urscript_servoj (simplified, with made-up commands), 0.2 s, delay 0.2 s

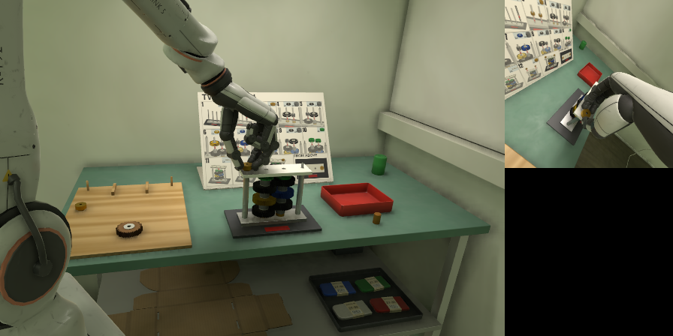R joints -25 2 116 -54 48 62, 585 154 168, 1 1 -100, 92 -39 0, 16, tips 18 49 175, 34 87 177, 8 86 177, -14 61 79, -31 60 72. Torso joints 470. Base. Camera 8 -399 459, 69 63 -36, 69 -72 5
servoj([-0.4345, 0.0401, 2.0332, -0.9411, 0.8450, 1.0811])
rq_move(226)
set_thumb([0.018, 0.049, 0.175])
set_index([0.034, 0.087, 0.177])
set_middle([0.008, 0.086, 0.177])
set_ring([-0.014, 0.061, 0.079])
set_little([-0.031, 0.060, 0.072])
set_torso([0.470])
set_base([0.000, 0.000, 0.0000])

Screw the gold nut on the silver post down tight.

servoj([-0.4650, 0.0714, 1.9959, -1.0062, 0.9590, 1.1827])
rq_move(254)
set_thumb([0.027, 0.069, 0.168])
set_index([0.031, 0.076, 0.174])
set_middle([0.008, 0.077, 0.173])
set_base([0.000, 0.000, 0.0002])
